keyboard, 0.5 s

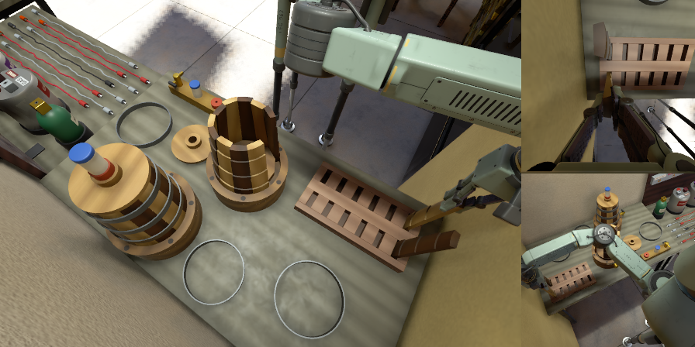R 374 467 171, -5 100 3, -83 -5 56, 11. Base. Camera 652, -1 89 45, 100 1 0

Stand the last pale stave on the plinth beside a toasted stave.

> a3 r42 w1 q3 x11
